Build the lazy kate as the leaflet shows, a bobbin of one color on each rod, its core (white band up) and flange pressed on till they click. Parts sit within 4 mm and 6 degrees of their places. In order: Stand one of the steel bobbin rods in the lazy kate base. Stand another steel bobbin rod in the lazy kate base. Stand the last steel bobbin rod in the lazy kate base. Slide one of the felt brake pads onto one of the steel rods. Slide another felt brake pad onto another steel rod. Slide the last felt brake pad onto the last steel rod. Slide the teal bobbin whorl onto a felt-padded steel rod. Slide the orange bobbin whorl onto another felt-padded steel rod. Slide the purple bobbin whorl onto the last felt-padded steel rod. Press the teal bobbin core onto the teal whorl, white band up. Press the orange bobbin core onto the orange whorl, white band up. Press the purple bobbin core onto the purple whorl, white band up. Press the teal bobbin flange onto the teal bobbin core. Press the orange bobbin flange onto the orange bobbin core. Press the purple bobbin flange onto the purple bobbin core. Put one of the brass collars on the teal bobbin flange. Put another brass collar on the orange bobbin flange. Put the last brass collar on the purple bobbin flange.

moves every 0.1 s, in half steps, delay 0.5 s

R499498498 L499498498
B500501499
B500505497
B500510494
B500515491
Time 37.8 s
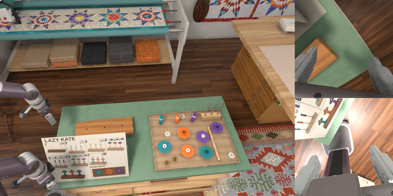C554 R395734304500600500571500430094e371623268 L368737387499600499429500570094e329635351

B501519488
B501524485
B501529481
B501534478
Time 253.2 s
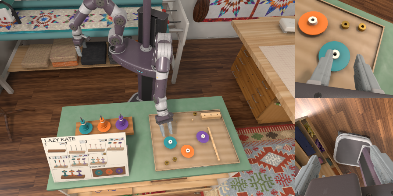C554 R383751545500600500515500599094e434648547 L543772377525571434407499463039e528669447

hold
hold
L500500502
hold
L500498502
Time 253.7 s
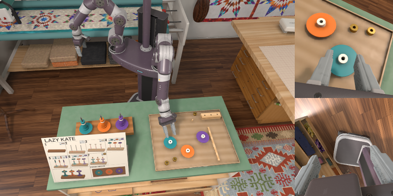C554 R383751545500600500515500599094e435648547 L544773377527570434407500462039e529670447

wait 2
L503514488
L506530477
L508538475
L507534479
L503528486500500500500
L501524494
L500522498
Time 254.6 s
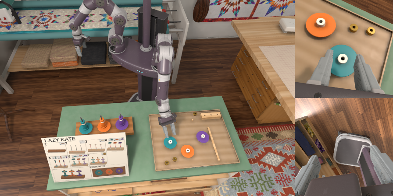C554 R383752545500600500515500599094e435648547 L544776374527571434407500462039e529673444

L502520499
L502512499
hold
hold
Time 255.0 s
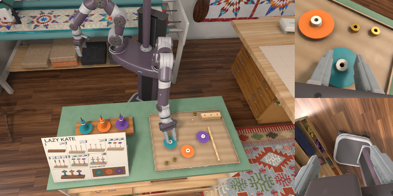C554 R383751545500600500515500599094e435648547 L545782371527571435408500462039e530679440

L500498502500500500460
L500498502
hold
hold
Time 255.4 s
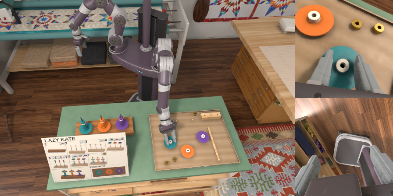C554 R383751545500600500515500599094e435648547 L546786370527571435408500462039e530682438

hold
hold
L497466503
L491432504500502500500
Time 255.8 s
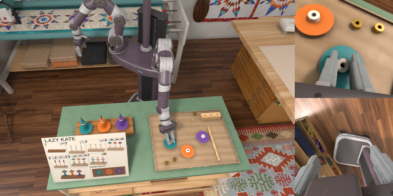C554 R383752545500600500515500599094e435648547 L546786370527571435408500462022e530682438

L470412505500504500500
L447408507500508500500
L425416510500510500500
L411430510500512500500
L398444511500516500500
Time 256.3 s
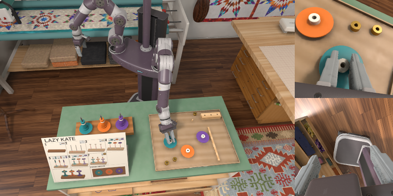C554 R383751545500600500515500599094e435648547 L545779370526571434407500463022e530677441

L392454512502516500500
L389460513501516502500
L387466514500518502500
L387470514500518502500
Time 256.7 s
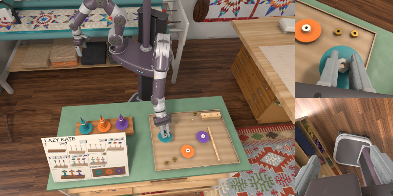C554 R383752545500600500515500599094e435648547 L530762372522570433405500469022e523664449

L387470514500518500500
L386470516500518500500
L386470516500518502500
L386470516500516502500
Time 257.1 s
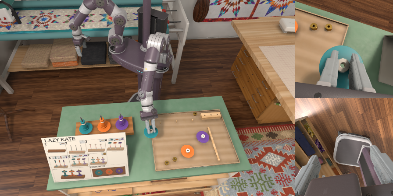C554 R383752545500600500515500599094e435648547 L507754375514571431402500480022e514658455

L386468516500516502500
L388470519500518502500
L390470519500518502500
L390470519500518500500
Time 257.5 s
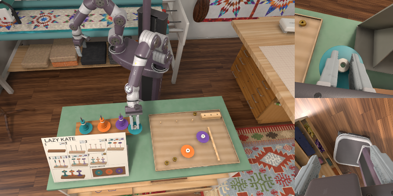C554 R383752545500600500515500599094e435648547 L484748378506571430400501492022e505657459

L390470519500518500500
L387470521500516502500
L389470521500516502500
L389472521500518502500
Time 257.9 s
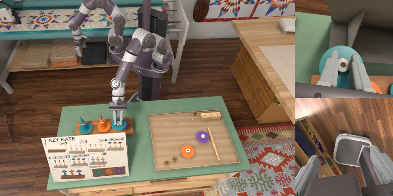C554 R383752545500600500515500599094e435648547 L457742382497571429400500505022e497657462

L390478519500518502500
L398486519500516502500
L411496518500514502500
L437510513498510501500
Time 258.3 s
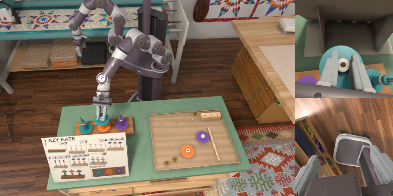C554 R383752545500600500515500599094e435648547 L436737385490571430401501515022e488661464

L464518505498506501500
L487514503
hold
L504498501
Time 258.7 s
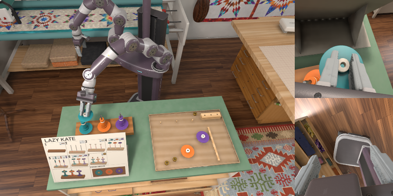C554 R383752545500600500515500599094e435648547 L412735390482572433404501527022e478668465

hold
hold
hold
L504498499
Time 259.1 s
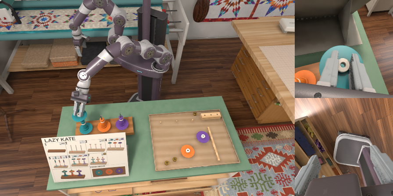C554 R383752545500600500515500599094e435648547 L409737390480571432404500529022e475672465

L506498500
hold
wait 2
L502506500
L503514503
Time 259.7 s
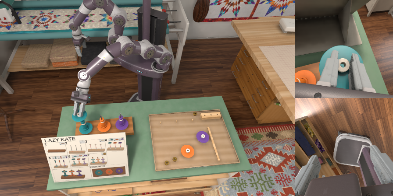C554 R383752545500600500515500599094e435648547 L409737390480571432404500529022e475672465

L503518503
L504516501
L504512501
L504508501
L502506500
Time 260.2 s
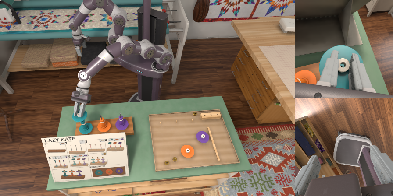C554 R383752545500600500515500599094e435648547 L409738390480571432404500528022e475672465

L502506500
hold
L504500501
hold
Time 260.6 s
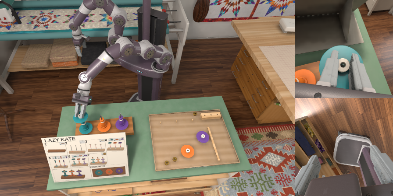C554 R383752545500600500515500599094e435648547 L409742390480571432404500528022e474674464

hold
L502516500
L502534500
L502534499
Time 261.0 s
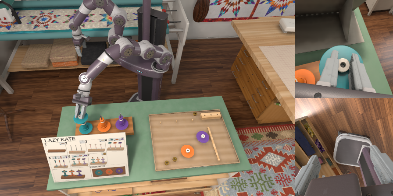C554 R383752545500600500515500599094e435648547 L409743390480571432404500529022e474674464

L502524500
L502518500
L501518502
L502516500
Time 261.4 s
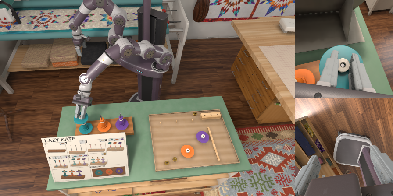C554 R383752545500600500515500599094e435648547 L409747390480571432404501528022e473676463

L504518501
L504520501
L504528501502500500500
hold
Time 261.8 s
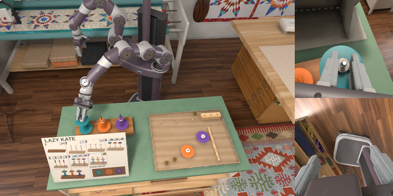C554 R383752545500600500515500599094e435648547 L409752390480571432404500528022e472679463

L504526499
L504516499
L504508499
L504502499
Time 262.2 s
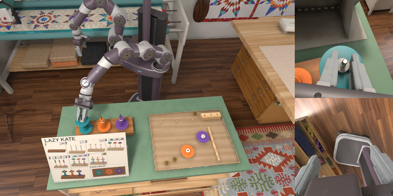C554 R383752546500600500515500599094e434648547 L409753390479569431404500529022e472679463

L504498499
L504498501
hold
hold
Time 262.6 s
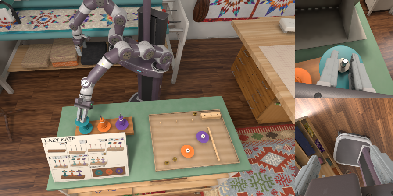C554 R383752545500600500515500599094e434648547 L409753390479570432404500529022e472679463

hold
L504498501500500500515
hold
hold
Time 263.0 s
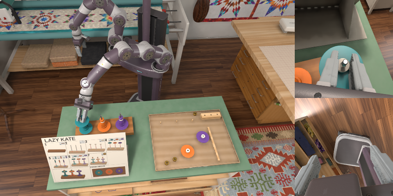C554 R383752545500600500515500599094e435648547 L409753390480571432404500529022e472679462

hold
L504492501
L504466501
L504440501
L504434501
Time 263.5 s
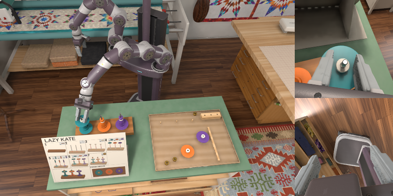C554 R383752545500600500515500599094e435648547 L409753390480571432404500529037e472679463

L504446501
L504466501
L502486500
L502498500
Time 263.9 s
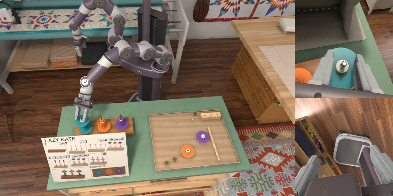C554 R383752545500600500515500599094e435648547 L409747390480571432404500529037e473676463

hold
L510500501
L537502493500496500500
L568506486500492500500
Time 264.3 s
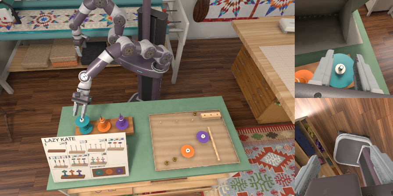C554 R383752545500600500515500599094e435648547 L409739390480571432404500529037e475673464

L596510481500488500500
L613514477500484500500
L619516477500482500500
L621518477502482499500
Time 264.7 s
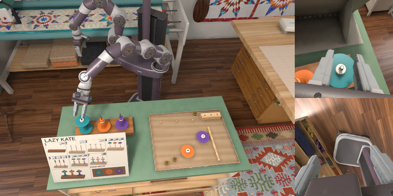C554 R383752545500600500515500599094e435648547 L412740389481571432404500527037e476671464

L621518479502484499500
L619518479500484500500
L621520479500482500500
Re500502500 L621520479500482498500e540486481
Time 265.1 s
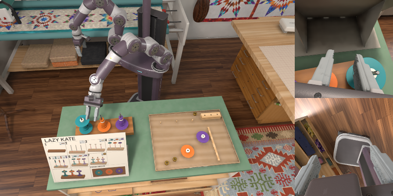C554 R383752545500600500515500599094e435648547 L433743385487570430402500518037e486664463

L621522479500482498500
L619522479500482498500
L619522479500482498500
L618520481500484500500
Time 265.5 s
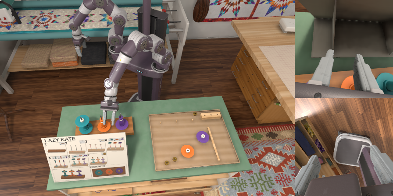C554 R383752545500600500515500599094e434648547 L461747380496571430400499505037e496660460

L620522481498484500500
L620524481499482498500
L618524483500482498500
Re500502500 L616524482500484500500e546512473
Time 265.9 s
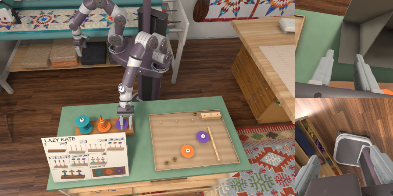C554 R383752545500600500515500599094e435648547 L486752375505571430400500493037e504659456

L617526480500484500500
L618526481500482498500
L618526483499482498500
L617526485498484500500
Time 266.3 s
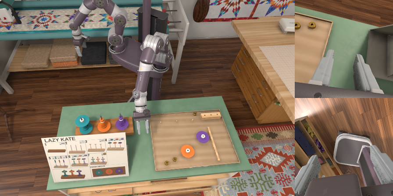C554 R383752545500600500515500599094e435648547 L508757371512571431402500482037e514661452

L616526484498484500500
L616526484500484498500
L611526485500484498500
L603526485498484500500
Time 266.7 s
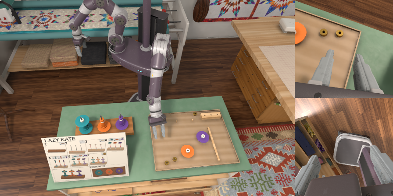C554 R383752545500600500515500599094e435649547 L532763367520571433404500471037e525665447

L583520488498488500500
L562514493499490498500
L532506498
L511500499
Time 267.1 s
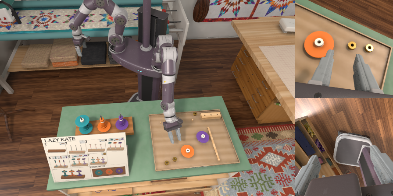C554 R383751545500600500515500599094e435649547 L556769364528572436408500461037e536671442

hold
hold
hold
hold
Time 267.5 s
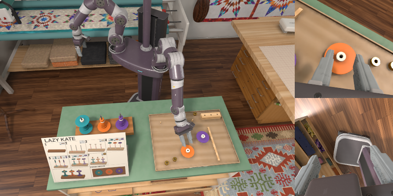C554 R383751545500600500515500599094e435649547 L569773362532571437411500454037e542676440

L498498501
L495496503
hold
L500498502
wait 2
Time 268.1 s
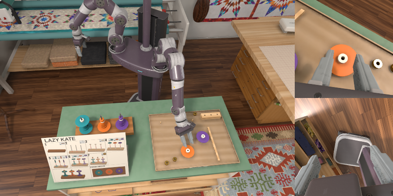C554 R383751545500600500515500599094e435649547 L569773362533571437411500454037e542676440

L507514489
L512528478
L512534476
L509532480
L505530487
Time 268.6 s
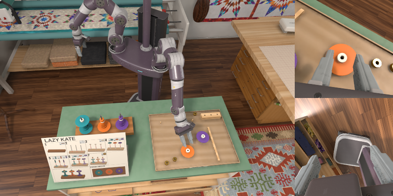C554 R383751545500600500515500599094e435649547 L569773362533571437411500454037e542676440

L503526495
L502522499
L500518498
L500512500
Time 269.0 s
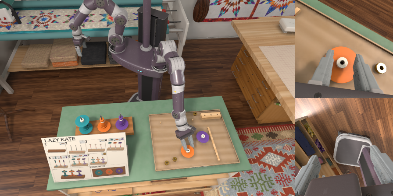C554 R383751545500600500515500599094e435649547 L571779358533571437411500454037e544683435

L500502500
hold
L500496502500500500463
hold
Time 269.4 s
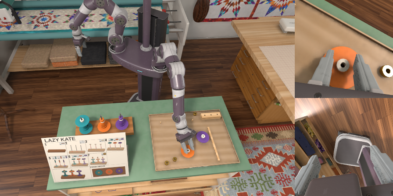C554 R383751545500600500515500599094e435649547 L572785356533571437411500454037e544688433

hold
hold
hold
hold
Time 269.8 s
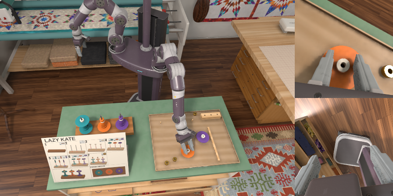C554 R383751545500600500515500599094e435649547 L572786356533571437411500454032e544689433

L498466501
L489434503500502500500
L469412509500506500500
L448408516500508500500
L427414520500512500500
L409430524500516500500
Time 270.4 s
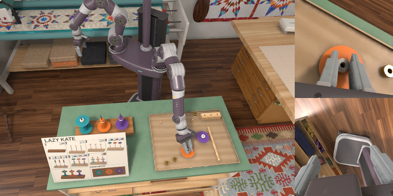C554 R383751545500600500515500599094e435649547 L572783356533571437411500454022e544687434

L400444526502516500500
L394454527501518502500
L392462526501518502500
L390466528500520500500
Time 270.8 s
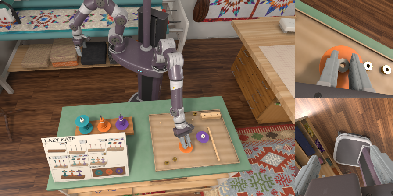C554 R383751545500600500515500599094e435649547 L562765359529570435409500459022e539672441

L387470529500520500500
L387472531500520500500
L389470531501518502500
L389470531501518502500
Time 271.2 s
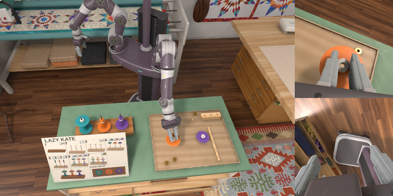C554 R383752545500600500515500599094e435649547 L540755364521571432404500471022e529662448

L389470531500520502500
L389472531500520500500
L388470533500520500500
L390472534502520500500
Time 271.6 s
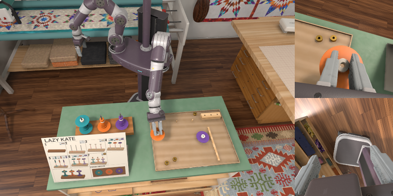C554 R383752545500600500515500599094e435649547 L517749370512571430401500484022e520656455

L390470534501520502500
Re494492500 L390472536500518502500e482496514
L390470536500518502500
L389470538500520500500
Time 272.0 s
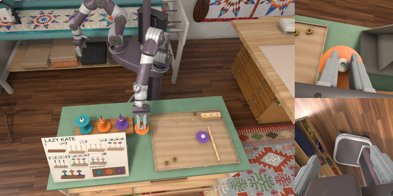C554 R383752545500600500515500599094e435649547 L493743376503571429400501497022e512652461

L389474538500520500500
L391480538500520502500
L398488536500518502500
L410498531500516502500
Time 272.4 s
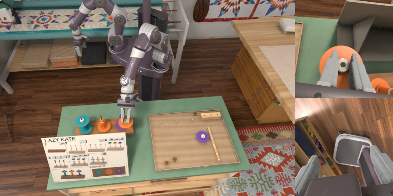C554 R383752545500600500515500599094e434648547 L470738383493571430400500510022e505651466

L434510522500512502500
L461518515502508500500
L484514506
hold
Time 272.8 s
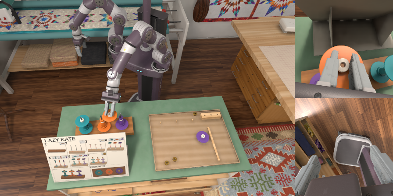C554 R383752545500600500515500599094e434648547 L445734392483571431403501524022e497652469

hold
hold
hold
hold
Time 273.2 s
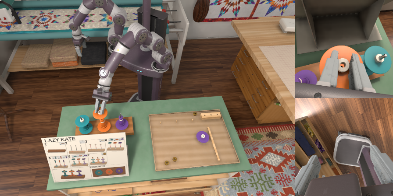C554 R383752545500600500515500599094e434648547 L437737394480571433404500529022e492655469

L506498501
hold
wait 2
L504508501
L503516503
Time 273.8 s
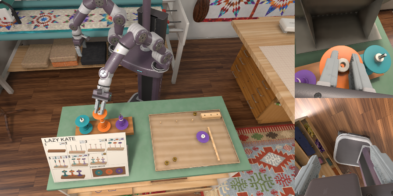C554 R383752545500600500515500599094e434648547 L437737394480571433404500529022e492655469

L503518503
L502514500
L502512500
L502508500
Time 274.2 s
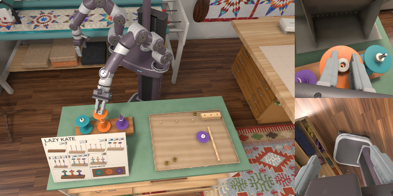C554 R383752545500600500515500599094e434648547 L438738394480571433404500529022e492655468

L504506501
L504506501
hold
hold
